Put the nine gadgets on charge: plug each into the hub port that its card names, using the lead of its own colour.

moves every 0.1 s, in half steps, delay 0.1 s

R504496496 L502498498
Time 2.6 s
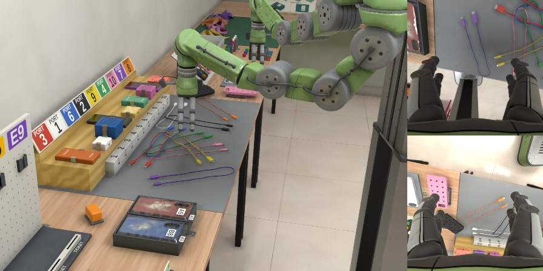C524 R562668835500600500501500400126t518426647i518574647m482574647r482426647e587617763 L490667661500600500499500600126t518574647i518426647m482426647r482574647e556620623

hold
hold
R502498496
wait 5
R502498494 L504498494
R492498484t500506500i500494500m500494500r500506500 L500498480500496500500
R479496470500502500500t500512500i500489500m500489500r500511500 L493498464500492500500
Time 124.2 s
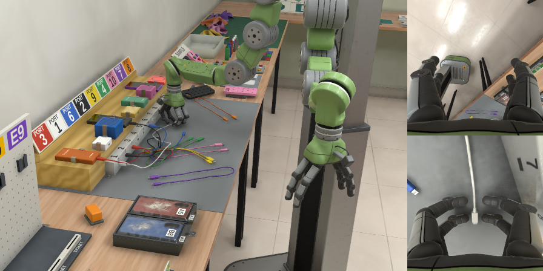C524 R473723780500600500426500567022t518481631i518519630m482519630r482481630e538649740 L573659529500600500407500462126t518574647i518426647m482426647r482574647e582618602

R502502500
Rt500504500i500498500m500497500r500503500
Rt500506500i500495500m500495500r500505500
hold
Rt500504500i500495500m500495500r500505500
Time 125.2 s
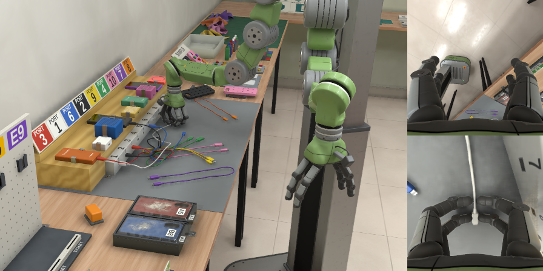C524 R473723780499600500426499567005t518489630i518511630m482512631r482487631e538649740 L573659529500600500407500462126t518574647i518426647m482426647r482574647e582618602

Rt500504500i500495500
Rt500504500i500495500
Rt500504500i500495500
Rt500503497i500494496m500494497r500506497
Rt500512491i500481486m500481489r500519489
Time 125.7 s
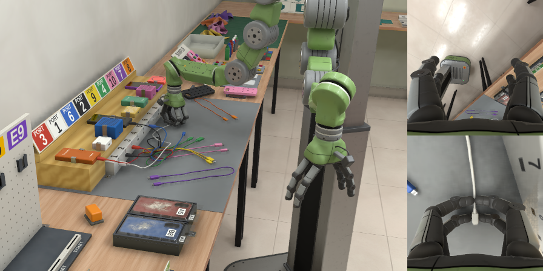C524 R473723780499600500426499567000t518492632i518507632m482513631r482486631e538649740 L573659529500600500407500462126t518574647i518426647m482426647r482574647e582618602

Rt500519484i500472475m500472479r500528479
Rt500521482i500470472m500471476r500530476
R500498500t500520483i500470473
R502490500
R502480500t500519484i500471474m500470476
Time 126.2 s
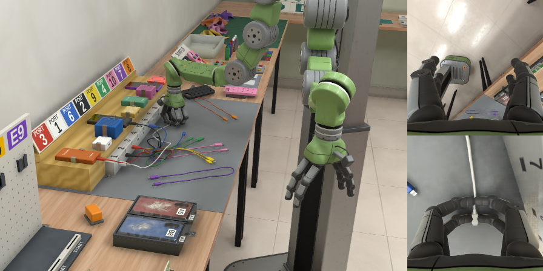C524 R473724780499600500426500567000t518495629i518505630m482511630r482488630e538649740 L572659529500600500407500462126t518574647i518426647m482426647r482574647e582618602

R502472502
R500466502
R500466502
R502474500
R502484500
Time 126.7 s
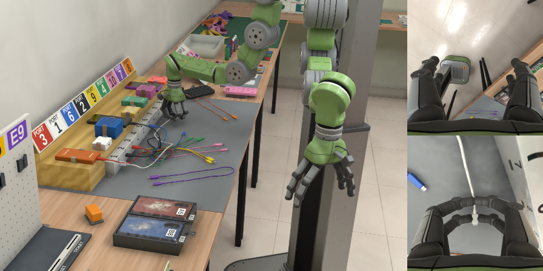C524 R473717780499600500426499567000t518494630i518505630m482511630r482488630e539649739 L573659529500600500407500462126t518574647i518426647m482426647r482574647e582618602

hold
hold
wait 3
R502500500
R504500500
hold
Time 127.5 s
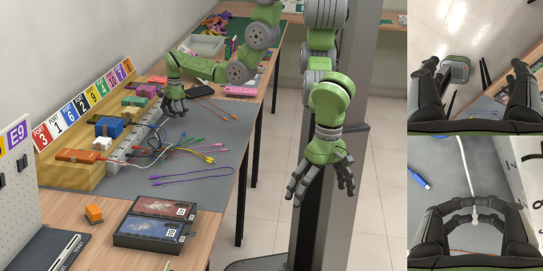C524 R473715780499600500426500567000t518494630i518505630m482511630r482488630e539649739 L573659529500600500407500462126t518574647i518426647m482426647r482574647e582618602

R502500502
hold
hold
hold
R504484498500496500500
R508468496500492500500
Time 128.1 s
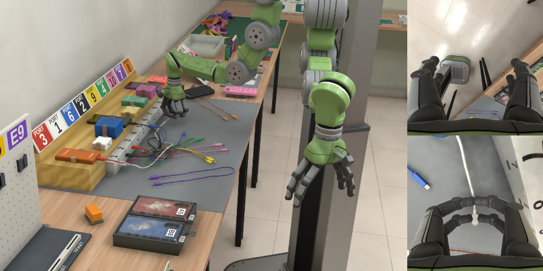C524 R473715780499600500426500567000t518494630i518505630m482511630r482488630e539649739 L573659529500600500407500462126t518574647i518426647m482426647r482574647e582618602

R520456486500486500500
R535454471500480500500
R557460451500472500500
R570470432498464498500
R566478412498456498500
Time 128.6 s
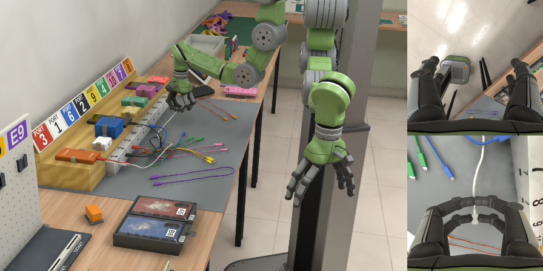C524 R484704770499600500413499549000t518494630i518505630m482511630r482488630e550650732 L573659529500600500407500462126t518574647i518426647m482426647r482574647e582618602

R548484401500450498500
R527486391500446498500
R509486388498442500500
R495484388498440500500
R487484388498438498500
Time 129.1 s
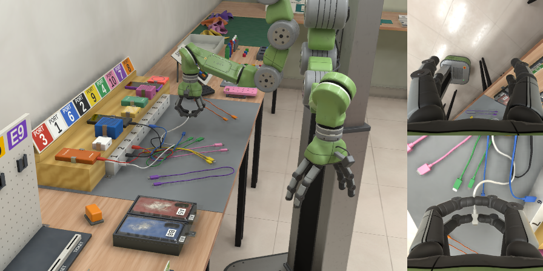C524 R490700745499600501400499508000t518494630i518505630m482511630r482488630e563650726 L573659529500600500407500462126t518574647i518426647m482426647r482574647e582618602

R481486388498438498500
R475486389498436500500
R471486389496436500500
R467486389496436500500
R465488391498438500500
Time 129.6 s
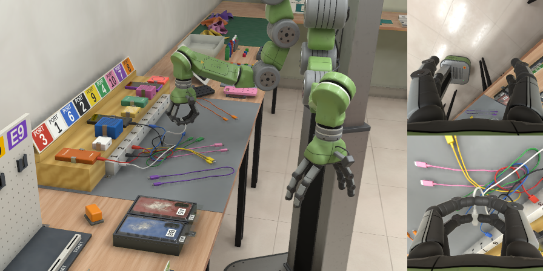C524 R484696717500600500411500454000t518494630i518505630m482511630r482488630e560649727 L573659529500600500407500462126t518574647i518426647m482426647r482574647e582618602

R461490391498438500500
R455492393498442500500
R450496395498444500500
R442502401498448500500
R434508408498450500500
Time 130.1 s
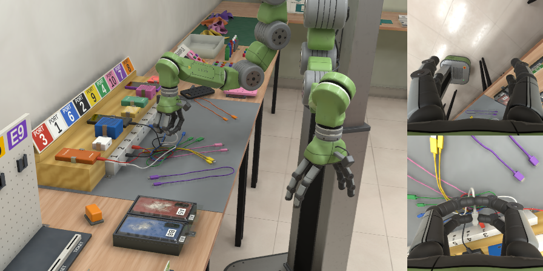C524 R472694689500600501447501415000t518494630i518505630m482511630r482488630e543647721 L573659529500600500407500462126t518574647i518426647m482426647r482574647e582618602

R422512420498456500500
R412516432498462502500
R405516452496472502500
R403514472496482502500
R414510490498492502500
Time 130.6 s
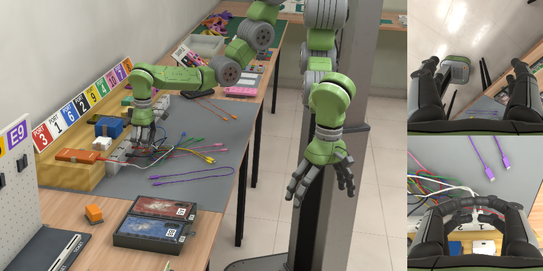C524 R451699671501600500477500403000t518494630i518505630m482511630r482488630e521640708 L573659529500600500407500462126t518574647i518426647m482426647r482574647e582618603

R428506500
R448504507
R466500509
R486500506
hold
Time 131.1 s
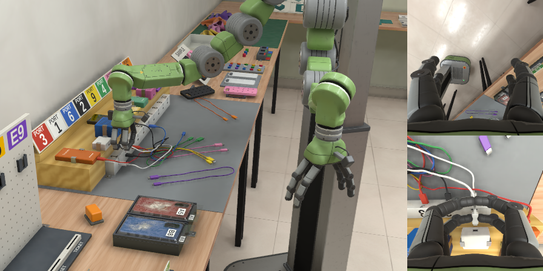C524 R436700671500600500479500402000t518494630i518505630m482511630r482488630e506630703 L573659529500600500407500462126t518574647i518426647m482426647r482574647e582618603

hold
hold
R494498502
R486500504
R486500506
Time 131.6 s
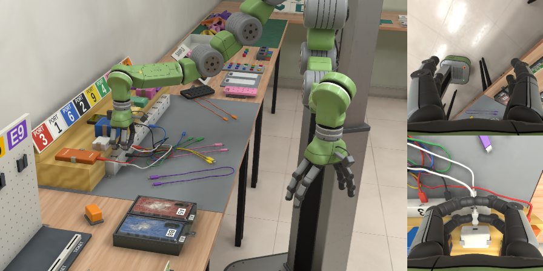C524 R435700671500600500479500402000t518494630i518505630m482511630r482488630e505629703 L573659529500600500407500462126t518574647i518426647m482426647r482574647e582618603

R490500506
R492498504
R492496504
R490498504
R486498504
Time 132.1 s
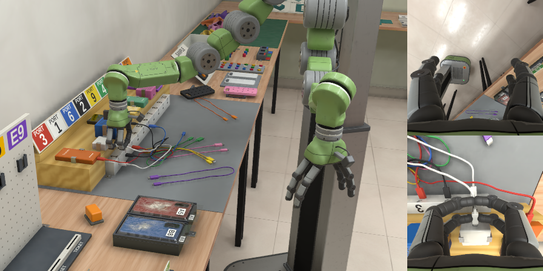C524 R432701672500600500479500402000t518494630i518505630m482511630r482488630e503627703 L573659529500600500407500462126t518574647i518426647m482426647r482574647e582618603

R484496506
R480496506
R478496507
R478496507
R480496506
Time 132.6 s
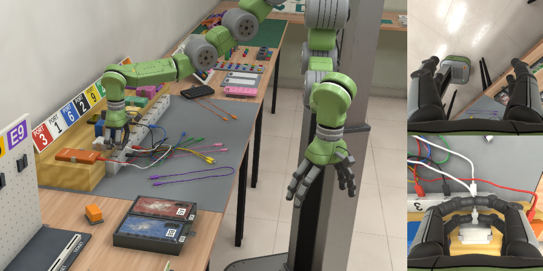C524 R431701672501600500479500402000t518494630i518505630m482511630r482487630e500624702 L573659529500600500407500462126t518574647i518426647m482426647r482574647e582618603

R482496506
R486496504
R492496504
R494496504
hold
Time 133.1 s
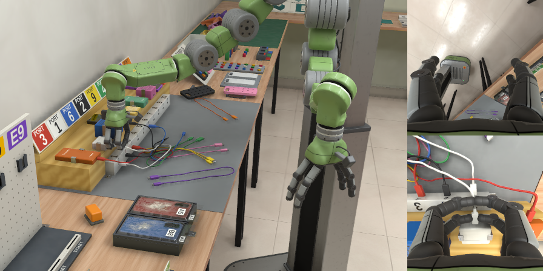C524 R431701672500600500479500402000t518494630i518505630m482511630r482488630e500625703 L573659529500600500407500462126t518574647i518426647m482426647r482574647e582618603

hold
hold
Rt501517486i500474477m500473479r500528479
Rt501506494i500488490m500485490r500516490
Rt500492499i500507498m500501498r500500498
Rt500488501i500514501m500508501r500493501
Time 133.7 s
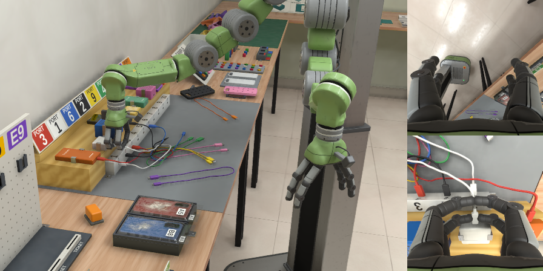C524 R431701672500600500479500402000t518493630i518505630m482511630r482488630e500625703 L573659529500600500407500462126t518574647i518426647m482426647r482574647e582618603

Rt500487501i500515501m500509501r500492501
R498498502t500492501i500511502m500509501r500492501
Rt500498500i500504500m500503500r500497500
hold
R508490502i500499500m500499500r500501500
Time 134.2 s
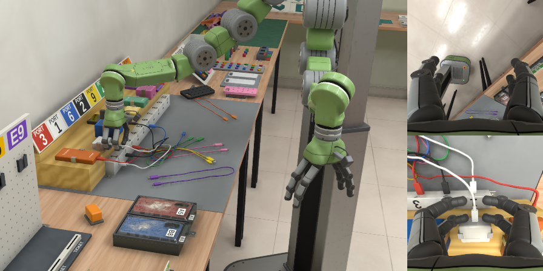C524 R429701673500600500479500402023t518480630i518520630m482520630r482480630e500625703 L572659529500600500407500462126t518574647i518426647m482426647r482574647e582618603

R512478502
R526470499
R544466495r500501500
R568468490500502500500
R588474490500506500500
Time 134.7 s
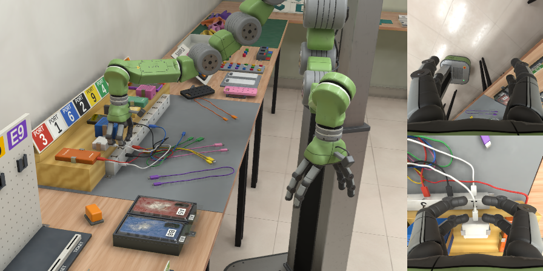C524 R434695672499600500479500402022t518481630i518519630m482520630r482480630e505629704 L573659529500600500407500462126t518574647i518426647m482426647r482574647e582618603

R598482510500514498500
R597488538500524498500
R582496568500536498500
R564502591500544498500
R550504603500548498500
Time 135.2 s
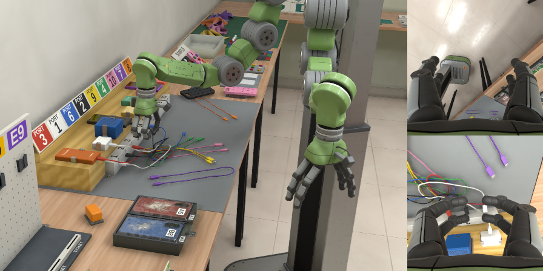C524 R457691677499600500463499407022t518481631i518519630m482520630r482481630e526641711 L573659529500600500407500462126t518574647i518426647m482426647r482574647e582618603

R543504607500552498500
R541504607500556498500
R537502607502560498500
R537502607502560498500
R537504609502560498500
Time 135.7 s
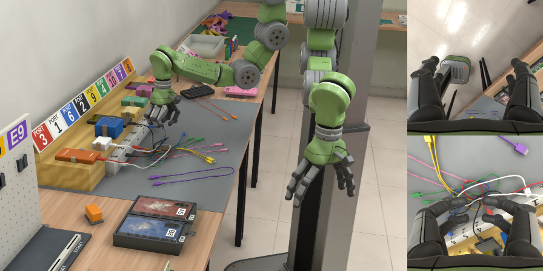C524 R468691703499600499425498434022t518481631i518519630m482520630r482481630e541647723 L573659529500600500407500462126t518574647i518426647m482426647r482574647e582618602

R537508609500560498500e544500519 Le500502500
R537514609500558498500
R537522607502556500500
R536532603502552500500
R534544593502546498500
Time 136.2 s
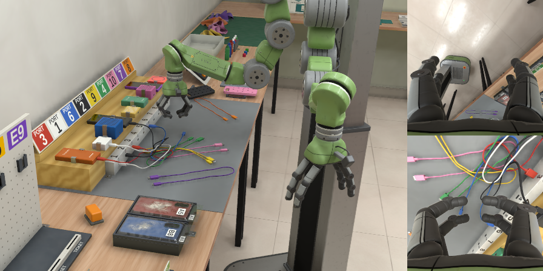C524 R477694731499600499402499480022t518481631i518519630m482520630r482481630e553648727 L573659529500600500407500462126t518574647i518426647m482426647r482574647e582618602

R530558577502540498500
R523566557502532500500
R515566536502522500500
R508554518502512500500
R504540508
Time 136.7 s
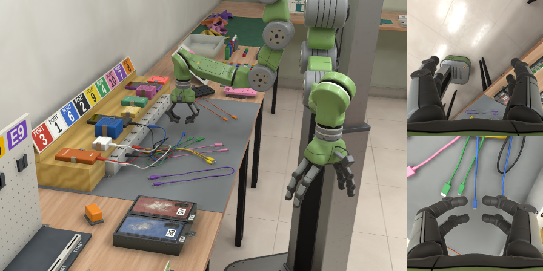C524 R484708748500600499401500512022t518481631i518519630m482520630r482481630e557650727 L573659529500600500407500462126t518574647i518426647m482426647r482574647e582618602

R502524504500502502500
hold
hold
hold
R500504506
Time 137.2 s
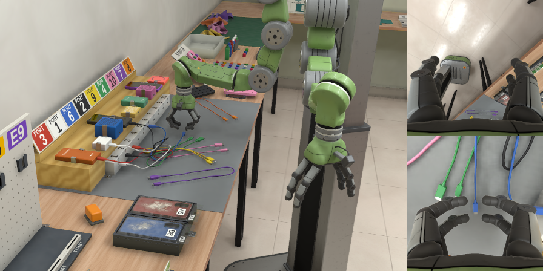C524 R484714749500600500401500515022t518481631i518519630m482520630r482481630e558651727 L573659529500600500407500462126t518574647i518426647m482426647r482574647e582618602

R498510512
R498516512500500498500
R500520508
R500526504502500500500
R500530502
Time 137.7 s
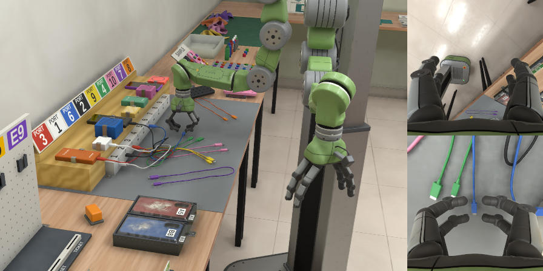C524 R484718751501600500401501515022t518481631i518519630m482520630r482481630e557651728 L573659529500600500407500462126t518574647i518426647m482426647r482574647e582618602

R502526502
R502520500
R500512498
R500504494
R502504494
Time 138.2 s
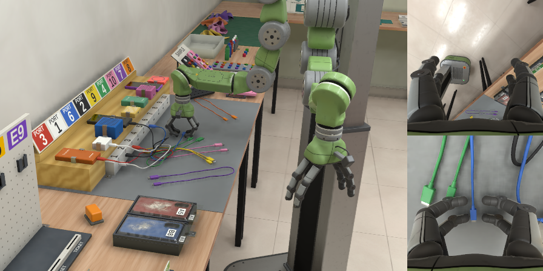C524 R483723751500600501401500515022t518481630i518519630m482520630r482481630e556652728 L573659529500600500407500462126t518574647i518426647m482426647r482574647e582618602

R502506496
hold
Rt500499501
Rt500502501i500497500m500498500r500502500
Rt500504501i500495500m500495500r500505500
hold
Rt500504501i500495500m500495500r500505500
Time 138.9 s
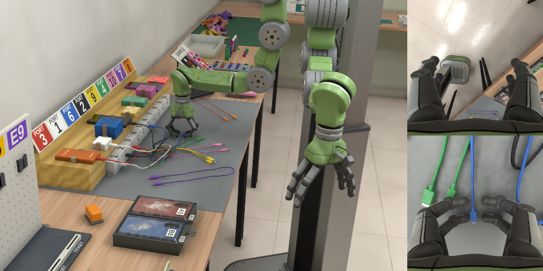C524 R483723750500600500401500515017t518483630i518517631m482518630r482483630e556652728 L573659529500600500407500462126t518574647i518426647m482426647r482574647e582618602

Ri500495500m500495500r500505500
Rt500503500i500495500m500495500r500505500
Rt500504500i500495500m500495500r500505500
Rt500504500i500495500m500501500r500499500
Rt500504500i500495500
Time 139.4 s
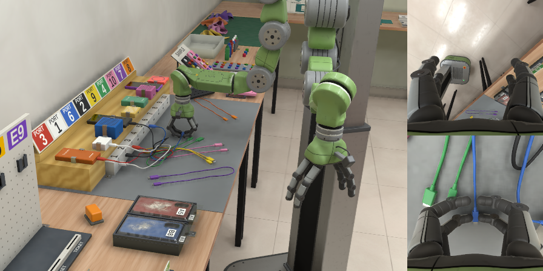C524 R483723750500600500401500515006t518487630i518510631m482512631r482488631e556652728 L573659529500600500407500462126t518574647i518426647m482426647r482574647e582618602

Rt500504500i500496500
Rt500504500i500495500
Rt500504501i500495500
Rt500504500i500494499
Rt500504497i500493495m500494497r500506497
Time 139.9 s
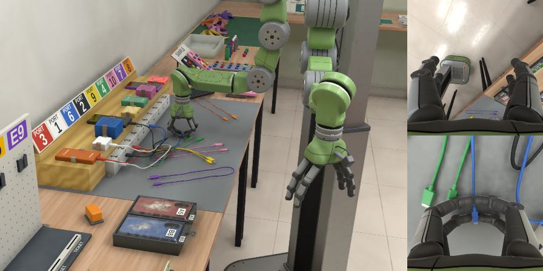C524 R483723750500600500401500515000t518492631i518505632m482514631r482487631e556652728 L573659529500600500407500462126t518574647i518426647m482426647r482574647e582618602

Rt500512491i500481485m500481489r500519489
Rt500519484i500471474m500472479r500528479
Rt500521482i500469470m500470476r500530476
R504496502
R502486502t500521482i500468470
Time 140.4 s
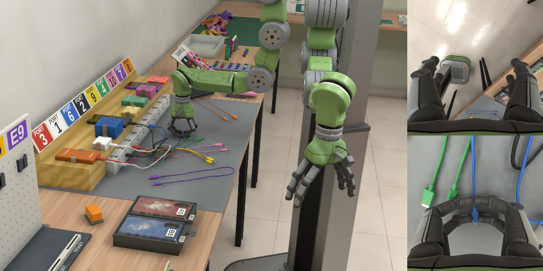C524 R483723750500600500401500515000t518493631i518506632m482512630r482488630e556652728 L573659529500600500407500462126t518574647i518426647m482426647r482574647e582618602

R500474502t500520484i500470472m500472478r500529478
R502466500t500517487i500473478m500476483r500525483
R502468500t500514490i500478483m500481487r500520487
R502472502t500511492i500481487m500484491r500516490
R500484502
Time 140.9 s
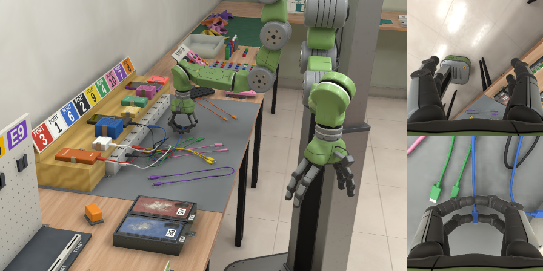C524 R483717749500600501401500515000t518493631i518506632m482512630r482488630e557651727 L573659529500600500407500462126t518574647i518426647m482426647r482574647e582618602

hold
hold
R502500502
R502496502
R502484500500494500500
